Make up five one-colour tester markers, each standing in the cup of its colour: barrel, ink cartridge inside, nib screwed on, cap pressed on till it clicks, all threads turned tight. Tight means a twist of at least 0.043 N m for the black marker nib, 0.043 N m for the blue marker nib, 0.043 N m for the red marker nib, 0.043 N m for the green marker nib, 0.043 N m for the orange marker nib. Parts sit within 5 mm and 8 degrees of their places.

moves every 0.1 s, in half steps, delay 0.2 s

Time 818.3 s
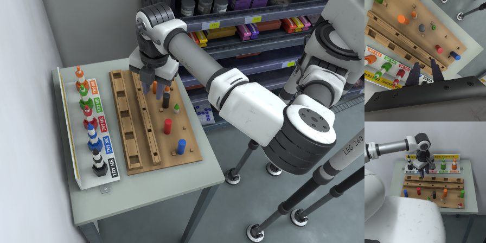C556 R498664377500600499593500464028e555603306

R550550533500462500500
R549550532500462500500
R537546524500468500500
R526540516500476500500
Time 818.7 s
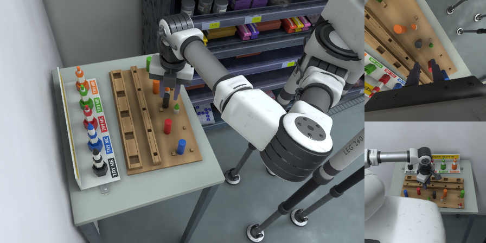C556 R510674384500600500600500491028e554606306

R511526508
R505514503
hold
hold
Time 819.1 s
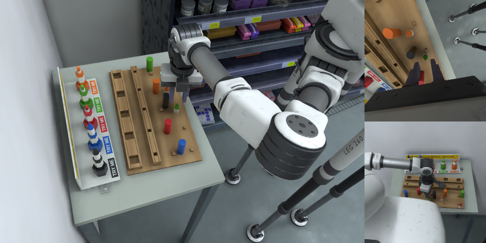C556 R514681387500600500600500506028e553607306

R498500499
R498500499500498500500
hold
hold
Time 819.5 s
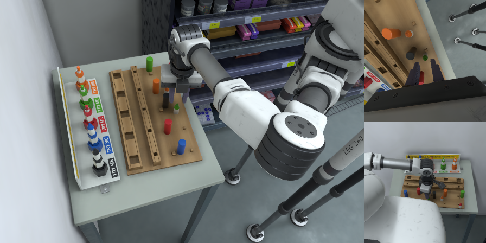C556 R514682387500600500600500506028e553607306

R500510500
R500524503
R500542503
R499552502
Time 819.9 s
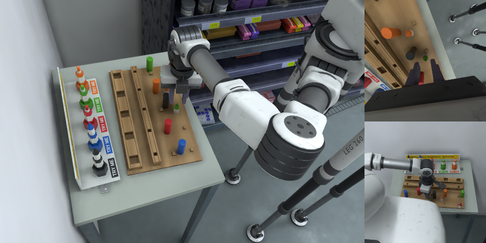C556 R514684387500600500600500506028e552608306

R500546500
R500532500500500500480
R500518500
hold
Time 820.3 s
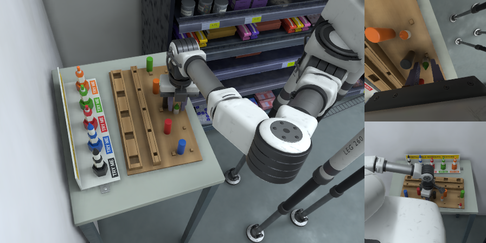C556 R514693387500600500600500506028e550612307

R500502500
hold
hold
hold
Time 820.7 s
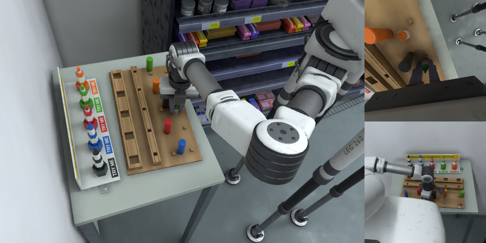C556 R514694387500600500600500506016e550613307

hold
R500484500500498500500
R498462499500494500500
R486434500500482500500
R470414501500470500500
R450408499500464500500
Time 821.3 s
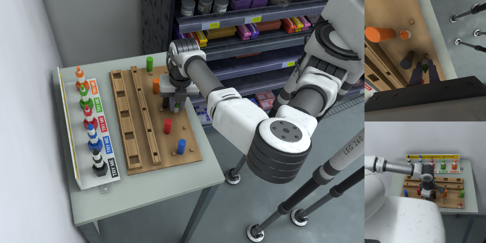C556 R514689387500600500600500510016e551609307

R431414501500464500500e488470521
R416426502500462500500e468504521
R407438500500462500500e458510529
R399452498500462500500
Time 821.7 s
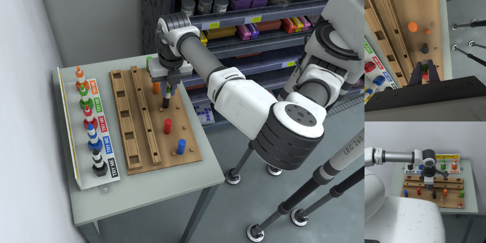C556 R502670387500600500594500535016e548603311

R394460498499462502500
R392468500499462502500
R390476501499462502500
R386486498499462502500
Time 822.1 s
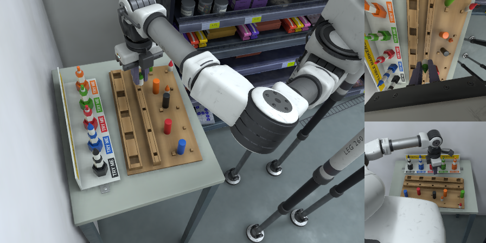C556 R481660387501600500580499560016e539602321

R386496498499464502500
R388512499499464502500
R398526499499466502500
R430538499498474503500
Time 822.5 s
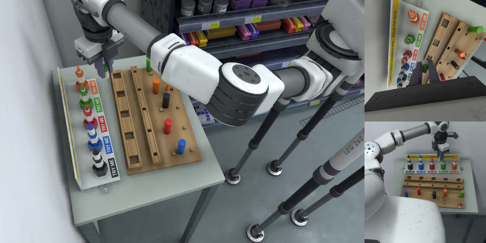C556 R457657387501600500561499579016e527604335

R466542500498482503500
R488530499
hold
R498504499
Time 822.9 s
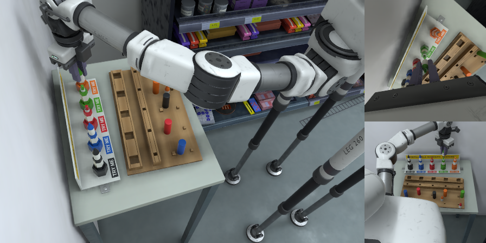C556 R445664388500600500547500588016e522609342

R500502500
R500502500
hold
hold
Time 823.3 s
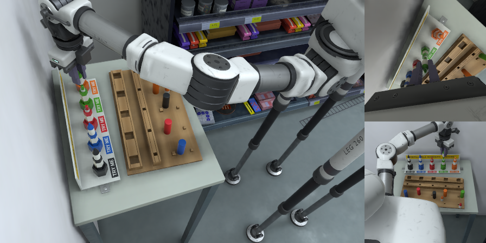C556 R445665388500600500547500588016e522609341

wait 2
R500510500
R501520498
R501528498
R500528500
